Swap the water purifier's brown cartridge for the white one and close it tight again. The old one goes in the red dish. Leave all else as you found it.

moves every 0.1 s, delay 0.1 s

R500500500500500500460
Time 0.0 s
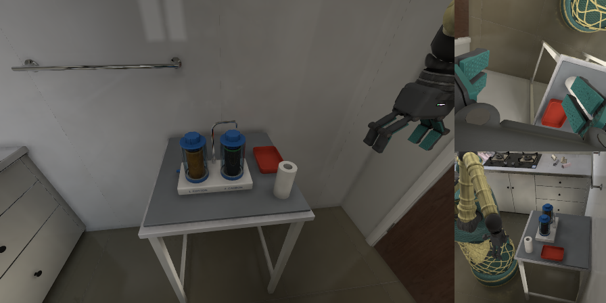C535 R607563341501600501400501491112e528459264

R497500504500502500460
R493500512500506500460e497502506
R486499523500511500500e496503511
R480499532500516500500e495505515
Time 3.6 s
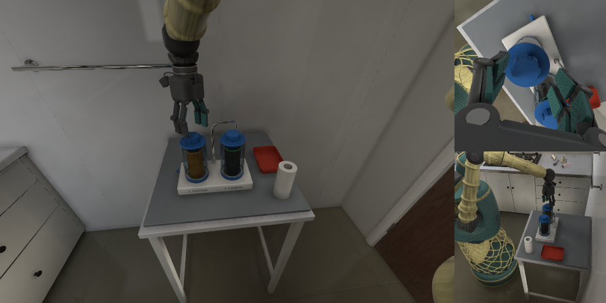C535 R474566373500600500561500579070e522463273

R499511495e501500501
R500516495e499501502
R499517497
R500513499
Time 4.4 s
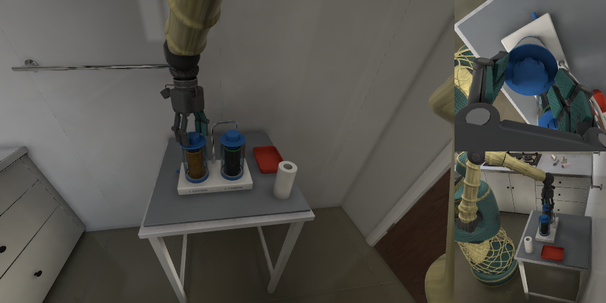C535 R474574371500600500561500579070e521463275

hold
hold
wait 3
R500500501501500500490
hold
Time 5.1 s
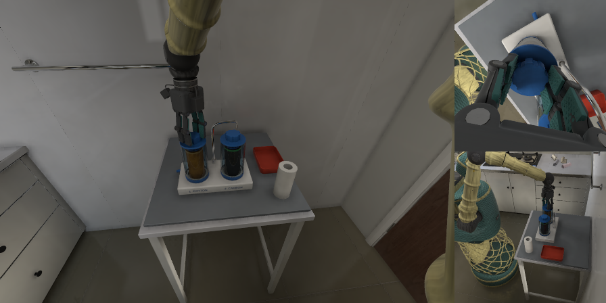C535 R474574371500600499561500580048e522463275

hold
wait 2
R500500501501494500500
R500499501501486500500
R501499501501474500500
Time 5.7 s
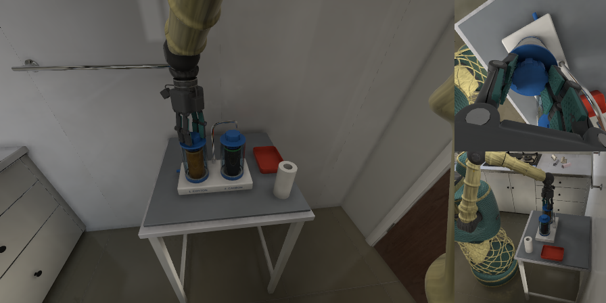C535 R474574371500600500557500582047e523463276

R501499501501464500500e533498518
R501499500500454501500
R501499500500447501500
R500499500500444501500e547506532
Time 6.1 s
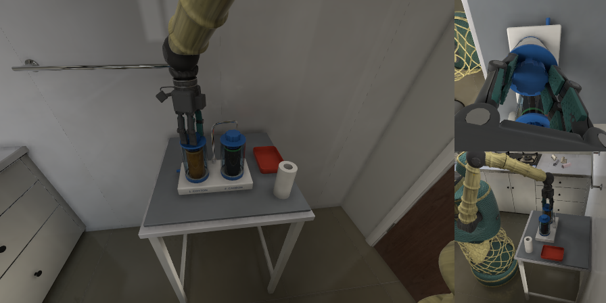C535 R474574371501600500513500599047e534463282

R500499500500444501500
R501499500500445502500e546513534
R501499500499445501500
R501499500499445501500e541519533
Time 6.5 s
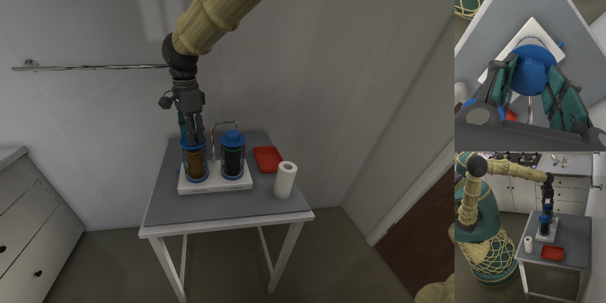C535 R474573371501600500435500576047e553466295

R501499500500445501500
R501499500500446501500e536523533
R501499500499446501500
R501499500499445501500
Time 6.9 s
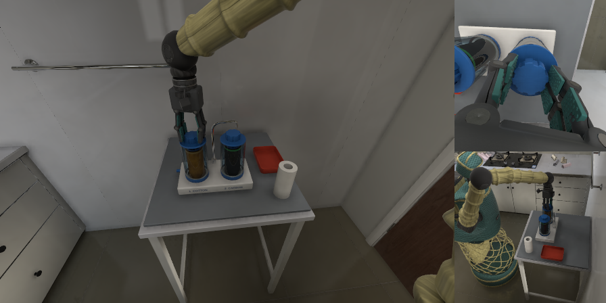C535 R474573371501600501400501504047e568474309

R501499500499445502500e529527529
R501499500499445502500
R501499500499445502500e525530527
R501499500499445502500
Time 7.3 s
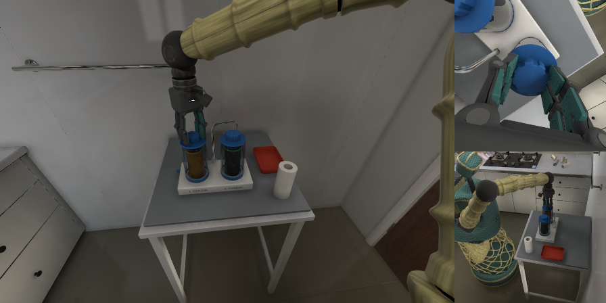C535 R474573371501600501438502422047e581488324

R501499500499445501500e520530525
R501499500499446501500
R502499501498446501500e514529522
R501499501499445500500
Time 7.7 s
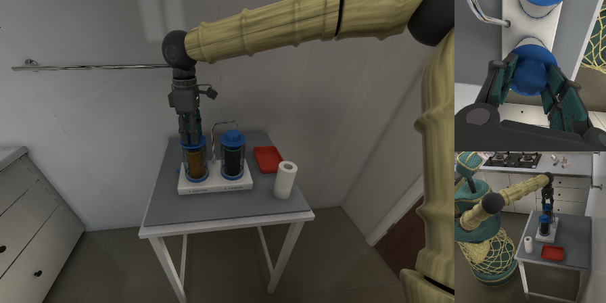C535 R474573371500600501515501401047e587500333

R501499501499445500500e510529520
R501499501499445500500
R502499501499445500500e506526517
R501499501500445500500
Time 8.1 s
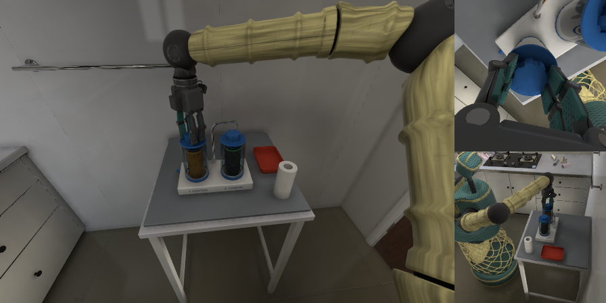C535 R473573371500600501583501444047e591511341

R501499501500445500500e504525515
R501499501500445500500
R502499501500445500500e503524513
R502499501500446500500
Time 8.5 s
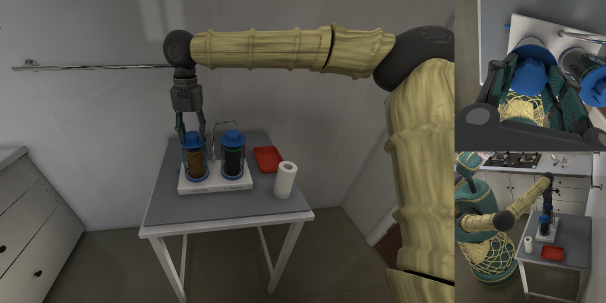C535 R473573371500600500597500524047e592521347

R502499501500449500500e502522511
R501499501500457501500
R501499501500467501514
R502499500500481501500
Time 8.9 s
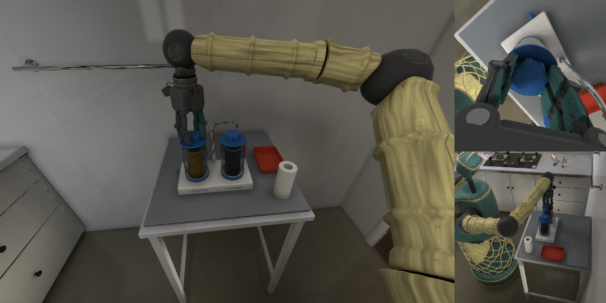C535 R473573371500600500559500581047e592528351

R502499500500493500500
R500500499
hold
hold
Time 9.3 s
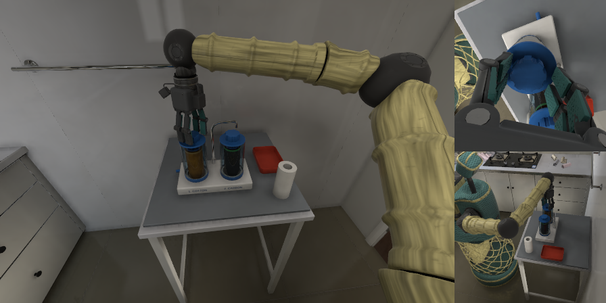C535 R474573371500600500549500587062e592529351

hold
hold
hold
hold
R499499499
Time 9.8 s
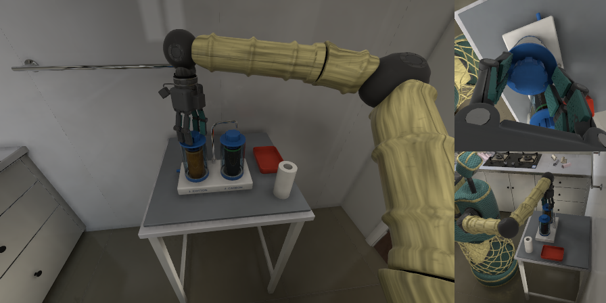C535 R474573371500600500549500587062e592529351

hold
hold
hold
R500499500500515500500e500497499
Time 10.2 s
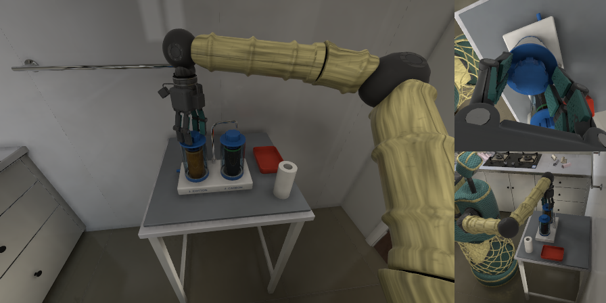C535 R474572371500600500549500587062e592529351

R499499500500532500500
R499499500500543500500e500484492
R500499499500549500500
R500499500500552500500e499480489
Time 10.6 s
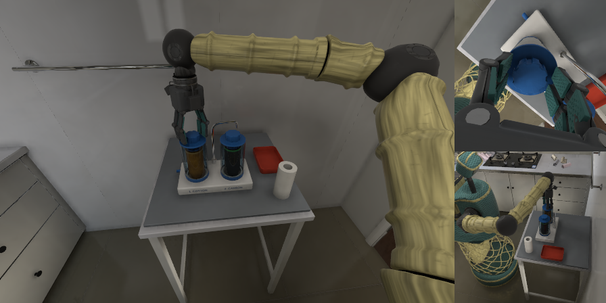C535 R474572371500600500590500544062e592522347

R500499500500552500500
R499499500499552500500e497479488
R500499499500552500500
R500500499500552499500e496478487
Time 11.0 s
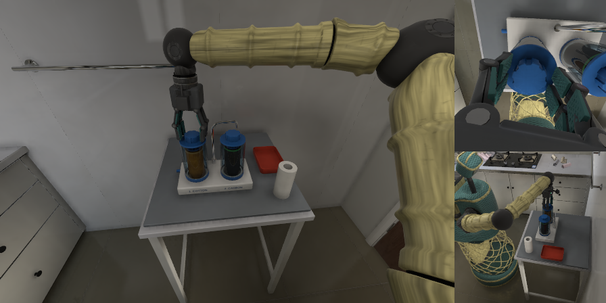C535 R474572371500600500595500468062e591513342

R499499499500552499500
R499500501500552500500e494478485
R500499500500552500500
R500499499500552500500e492477483
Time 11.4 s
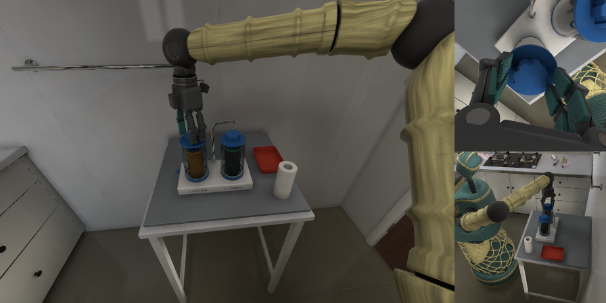C535 R474572371500600500544500410062e588502335

R499499499500552500500
R499500500500552499500e489476482
R500499500500552499500
R500499500500551500500
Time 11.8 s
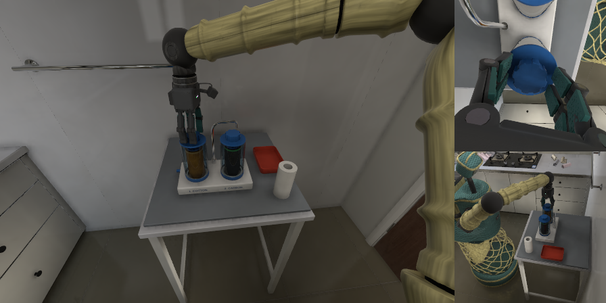C535 R473572371500600500467500405062e583492327

R500499500500552500500e485476478
R500500499500552500500
R500500500499552500500e480476476
R499499499499552499500e477476475
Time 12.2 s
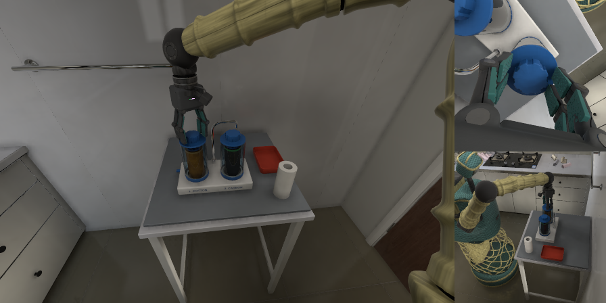C535 R474572371500600500410500456062e576481317

R499499500500552499500
R500500500500551499500e473478472
R500500499500551499500
R500500500500552499500e470481472
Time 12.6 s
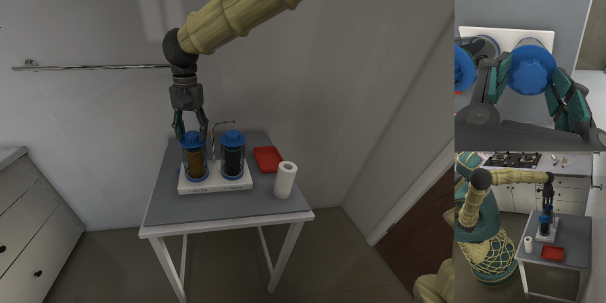C535 R474572371500600500405500532062e564471304

R499499500500552500500
R500500500500552500500e466485471
R500500500500552499500
R499499500500552499500e460490470
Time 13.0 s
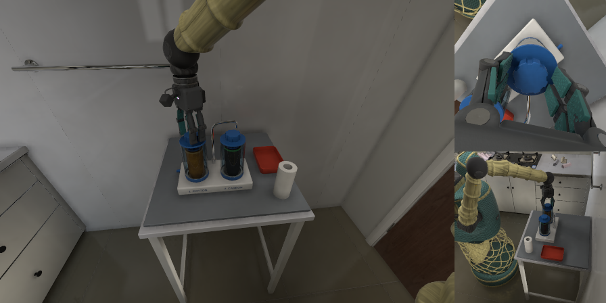C535 R474572371500600500456500590062e549465292

R499499500500551499500
R501501500500551499500
R500501500500550500500e458497473
R499501499500544500500
